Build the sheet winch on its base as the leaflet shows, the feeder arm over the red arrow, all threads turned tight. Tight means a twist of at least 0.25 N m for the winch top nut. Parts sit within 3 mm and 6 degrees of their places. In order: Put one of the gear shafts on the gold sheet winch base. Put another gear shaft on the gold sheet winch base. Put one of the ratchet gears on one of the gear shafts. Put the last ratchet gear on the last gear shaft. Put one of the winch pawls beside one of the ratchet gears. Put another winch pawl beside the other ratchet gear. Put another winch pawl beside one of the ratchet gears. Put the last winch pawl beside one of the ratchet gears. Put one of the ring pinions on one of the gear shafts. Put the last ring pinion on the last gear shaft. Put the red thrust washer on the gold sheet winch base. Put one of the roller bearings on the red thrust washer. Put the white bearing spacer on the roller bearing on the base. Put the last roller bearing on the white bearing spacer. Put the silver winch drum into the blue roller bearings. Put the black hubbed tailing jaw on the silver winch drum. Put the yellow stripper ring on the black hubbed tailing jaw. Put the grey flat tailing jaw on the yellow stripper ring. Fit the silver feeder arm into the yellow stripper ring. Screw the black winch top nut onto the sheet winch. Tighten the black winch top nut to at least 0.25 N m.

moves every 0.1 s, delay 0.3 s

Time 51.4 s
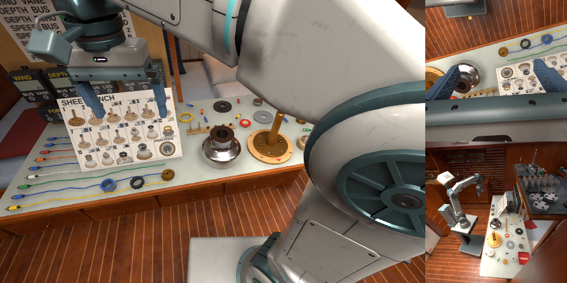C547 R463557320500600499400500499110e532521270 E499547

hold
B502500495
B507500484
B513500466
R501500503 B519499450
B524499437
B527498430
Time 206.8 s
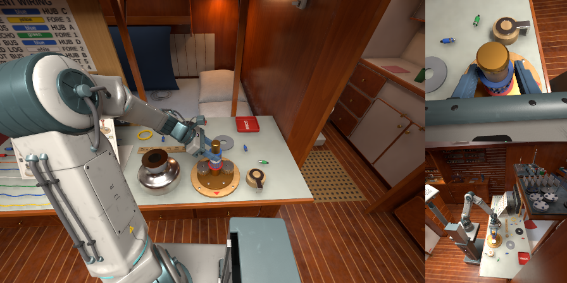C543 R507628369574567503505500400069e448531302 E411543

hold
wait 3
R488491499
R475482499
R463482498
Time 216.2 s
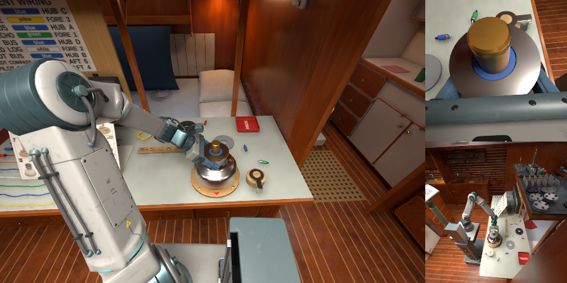C543 R507635369577564503504500400083e443535307 E411543

hold
hold
hold
hold
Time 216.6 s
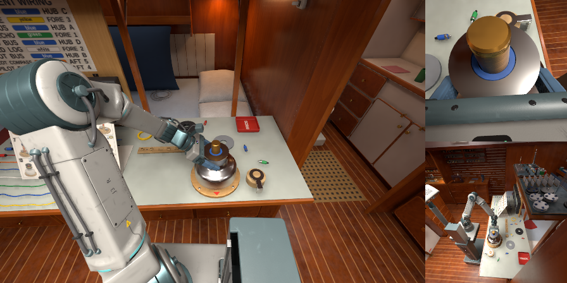C543 R507636369576564503504500400104e443535308 E411543

hold
R486489500
R472481502
R460487509500498502500
R457501519500497503500
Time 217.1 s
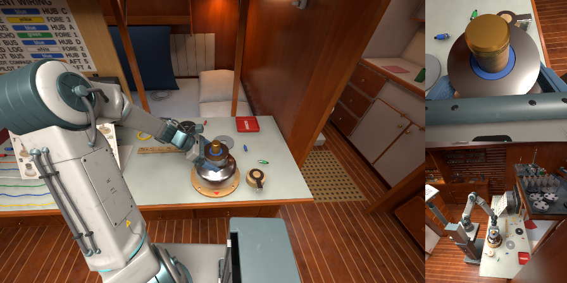C543 R507636368577564503504500400104e443535308 E411543

R457513530500497504500
R461518536499496504500
R469518544499495505500
R476515550500495505500
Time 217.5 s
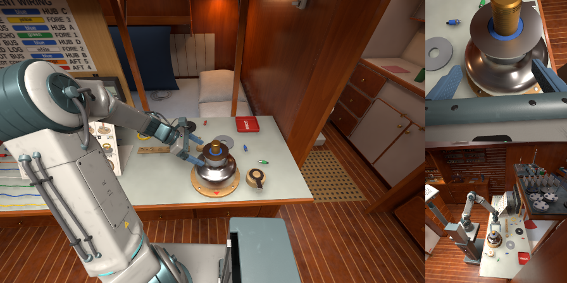C543 R490632374575566505507500400104e441534304 E411543

R484512555500495505500
R488509557500495505500
R491507558500495505500
R491507558500495504500
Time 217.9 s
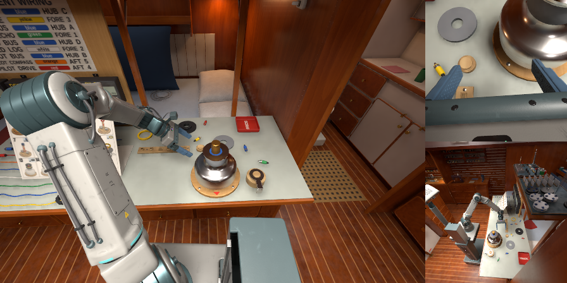C543 R477640393570571509513500401104e434542316 E411543

R491507558500495504500
R491507558500495505500
R492506558500495505500
R493507558499495504500
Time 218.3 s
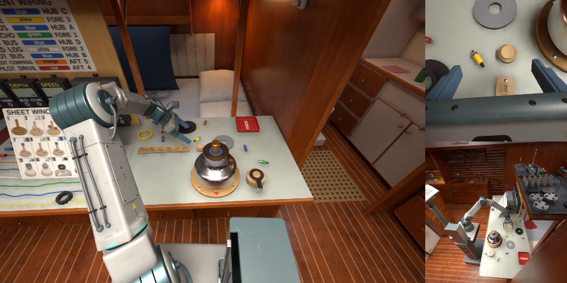C543 R473643417564575513520499402104e435554330 E411543

R493507553499496504500
R494507548500497503500
R496510536501497502500
R498517523501497502500
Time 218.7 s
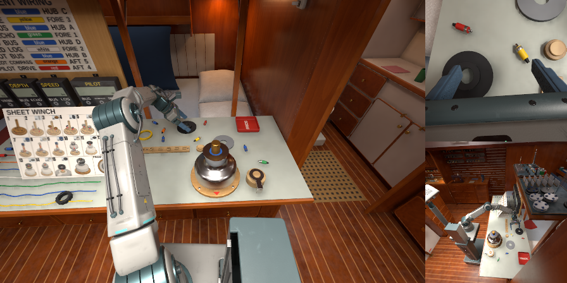C543 R469647441558580515526499403104e440570346 E411543

R499515512
R500507505
R500502501500500500500
hold
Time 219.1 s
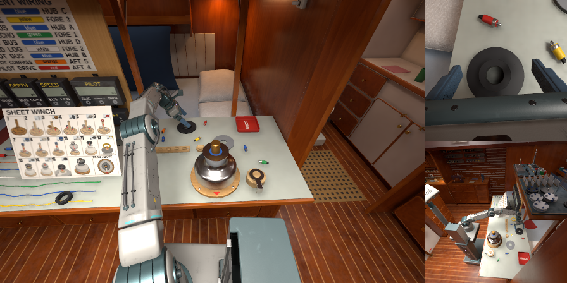C543 R467652453555582517530500404104e446591356 E411543

hold
R500500500500500500478
R499503499
R498508499
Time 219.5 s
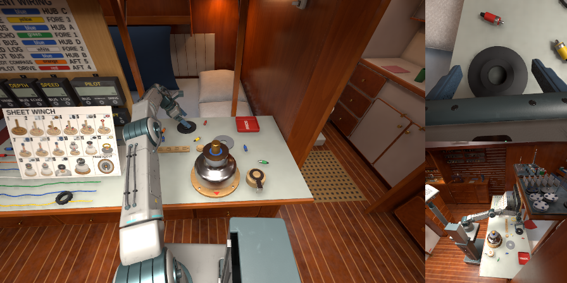C543 R467653454555582517530500405104e446594357 E411543

R498510500
R498511500
R499513500
R499515499
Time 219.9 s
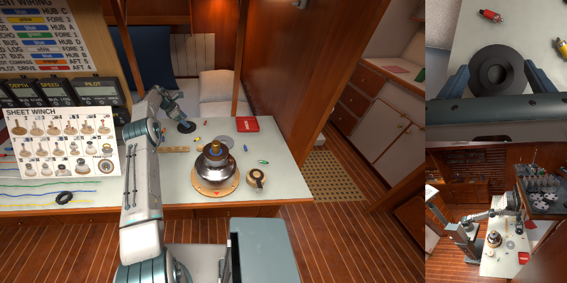C543 R466656454555582517530500405082e446595357 E411543

R500510500
R500503500
hold
hold
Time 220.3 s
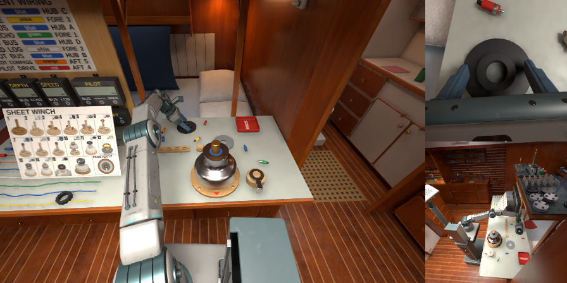C543 R466661454555582517530500405082e445597358 E411543

R500500500500500500460
R500500500500500500460
R500500500500500500460
R500500500500500500490
R501497499500500500490
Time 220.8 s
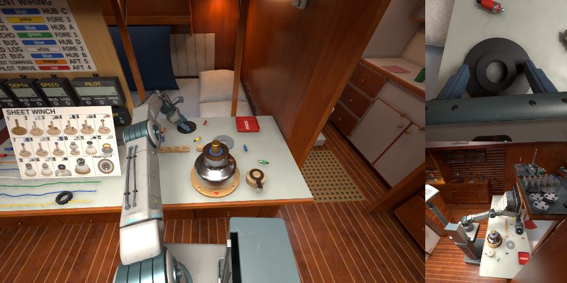C543 R466661454555582517530500405068e445597358 E411543

R502484496500500500490
R504468490
R510460477
R516462465
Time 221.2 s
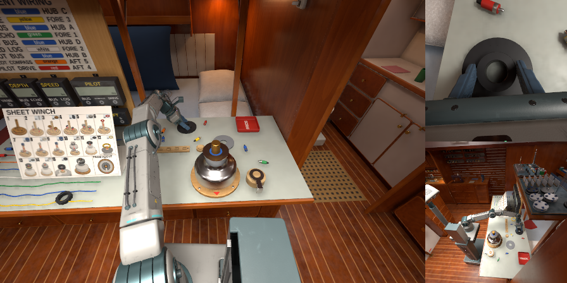C543 R466661454555582517530500405059e445597358 E411543

R519464458
R519465457
R519465457
R520465458
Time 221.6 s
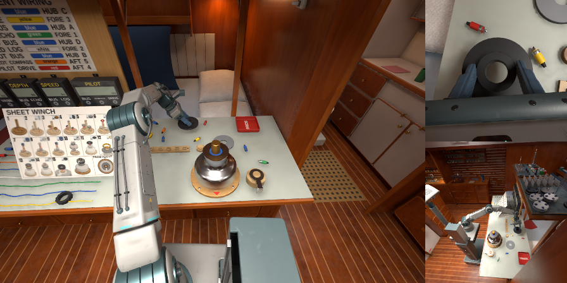C543 R471645443555582517530500405059e444576350 E411543

R519466458
R519466458
R520465458
R520465459
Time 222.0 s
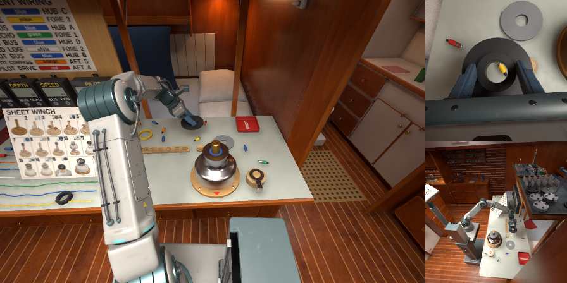C543 R479631426554582517530501405059e446553335 E411543

R520465459
R520465459
R520465459
R521467458500500499500
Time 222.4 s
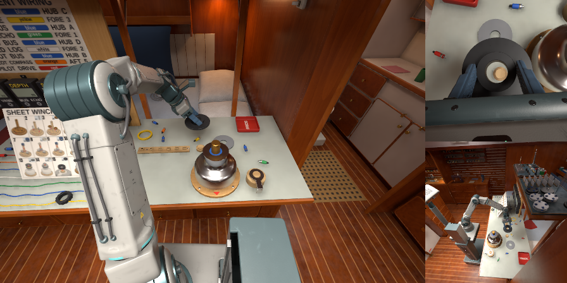C543 R488617408554582517530501404059e451538318 E411543

R521474455
R522483453
R523496453
R521507456
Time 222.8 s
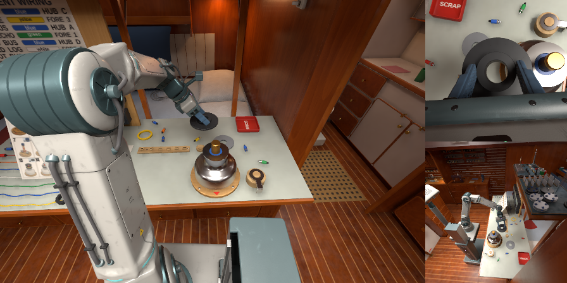C543 R496603391555582518530501405059e459528299 E411543

R515515468
R509518482
R503513493
hold
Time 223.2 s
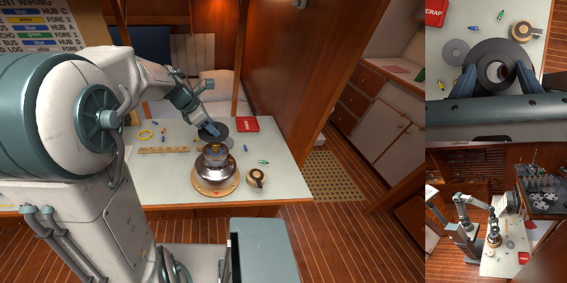C543 R505603372555582518530501405059e467523281 E411543

hold
hold
R500500501
hold
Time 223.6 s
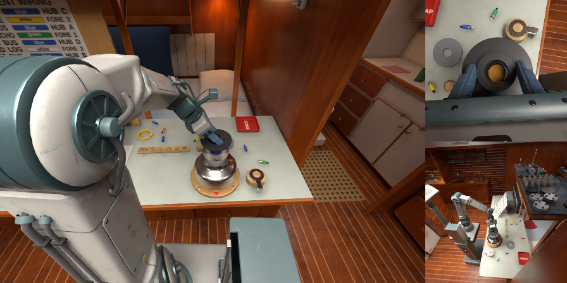C543 R506607369555582517530500404059e468523278 E411543

R501500500
R501500501
hold
hold
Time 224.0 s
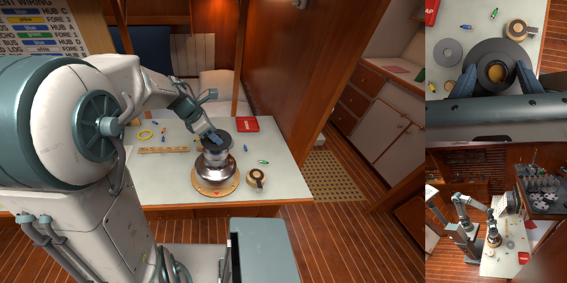C543 R506607369555582517530500404059e468523278 E411543

hold
R499503499
R498507499
R499509500
R499509500
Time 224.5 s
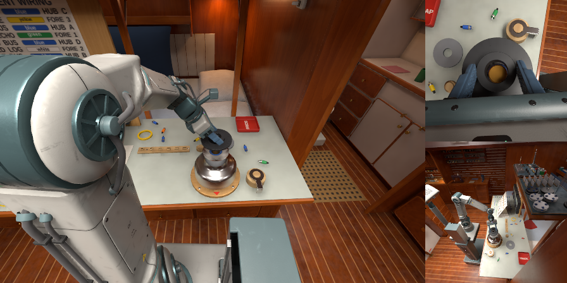C543 R507607369555582517530500404059e468523279 E411543

R500510500
R500513500
R500519500
R500523500
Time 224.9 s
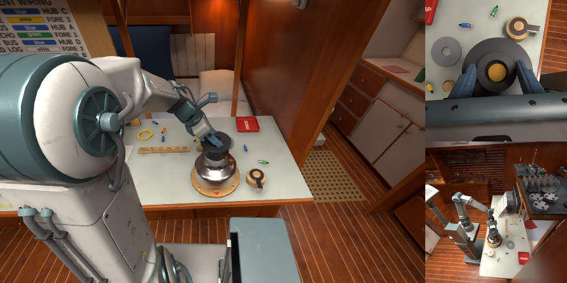C543 R506611369555582517530500404059e467523280 E411543

R500519499
R500511499
R500504500
hold
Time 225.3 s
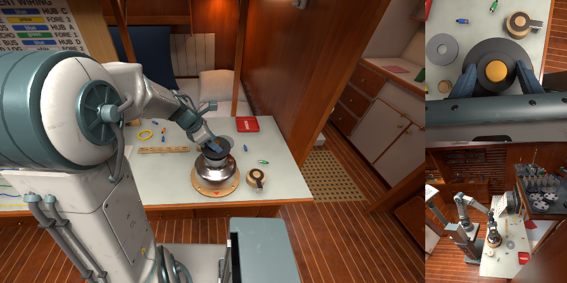C543 R506618369555582517530500404059e466524284 E411543

hold
R500502500500500500540
R500502500500500500540
R500501499499500500525
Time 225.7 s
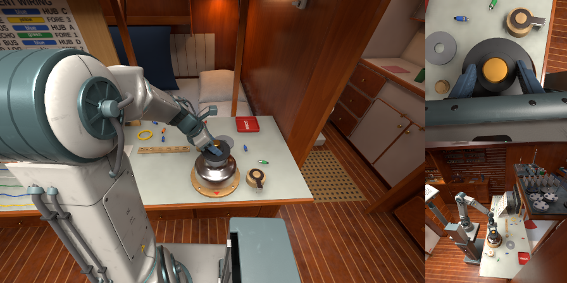C543 R506621369555582517530500404059e465524286 E411543

hold
hold
hold
hold
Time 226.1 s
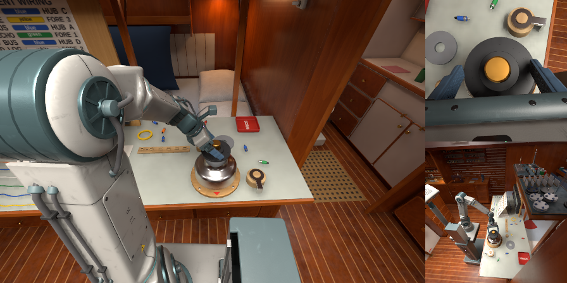C543 R506621369555582517530500405100e465524286 E411543

hold
R490489499500501501500
R477479500500501502500
R464483510499503506500
R457496521498505509500
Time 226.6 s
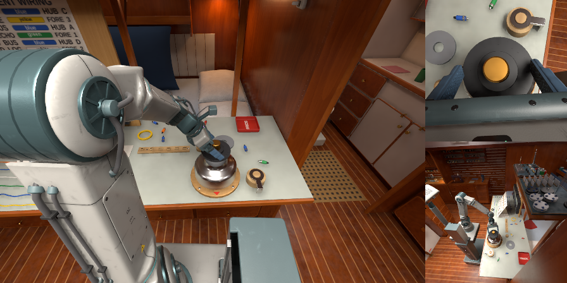C543 R506621369555582516530499404100e465524286 E411543

R454506532497507511500
R454509534497507511500
R455511533498507512500
R455512533498507512500
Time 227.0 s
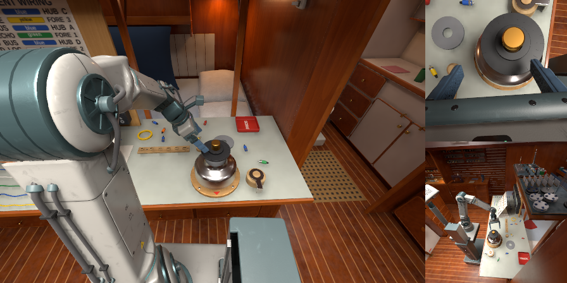C543 R491616375548587512524500403100e463524287 E411543

R455513533498507512500e489516536
R455514533499507512500
R456515533499507512500
R455516533499507513500
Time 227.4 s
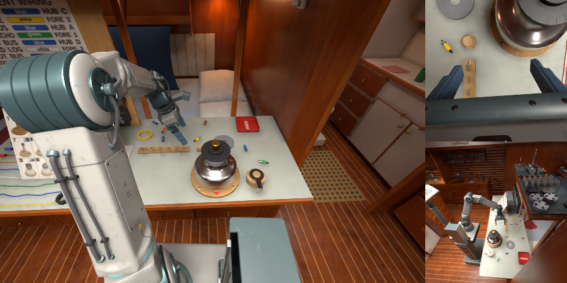C543 R472620389534594504514500401100e455530302 E411543

R455518533500507513500
R457519533501507512500
R457521532501507512500
R457522532501507512500
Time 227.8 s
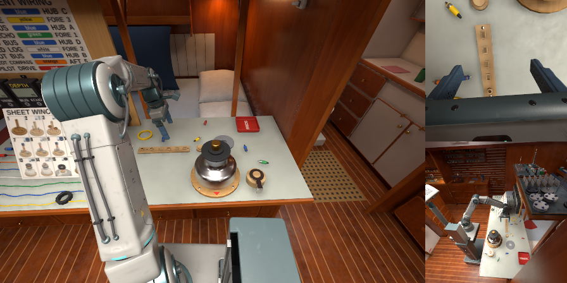C543 R453627403517599500504499400100e451538318 E411543

R458523532501507512500
R458523532501507512500
R459524533502507513500
R459524533503507513500
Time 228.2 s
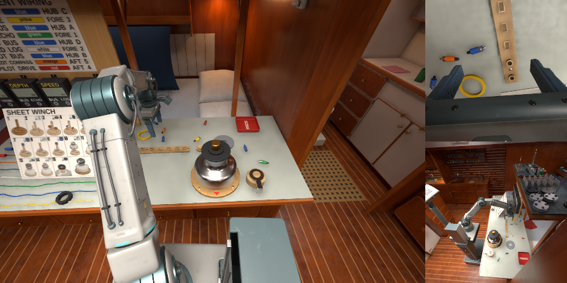C543 R434636416501600500493500400100e447550331 E411543

R461524532503507511500
R464523528502506510500
R475524519502505507500
R488523511502503504500
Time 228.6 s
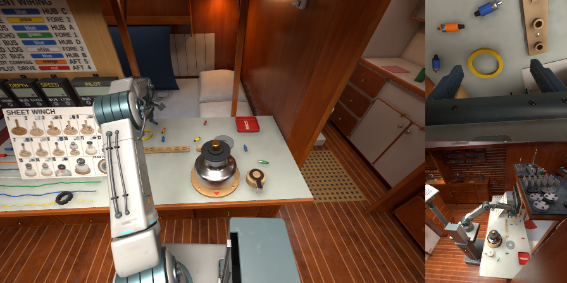C543 R417646429483599502484500401100e444564343 E411543

R496514504
hold
hold
hold
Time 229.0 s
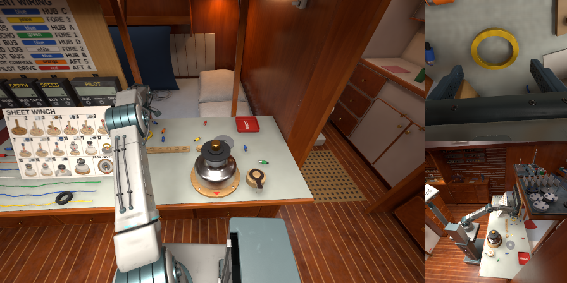C543 R408656436475597505478500402100e442577350 E411543

hold
hold
hold
hold
R499508500
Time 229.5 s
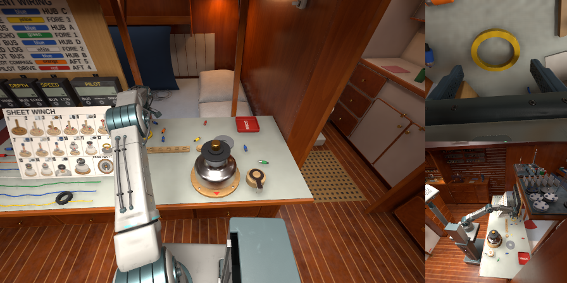C543 R408657437475597506478500402100e442577350 E411543

R499517500
R499520499
R499516500
R500509500
hold
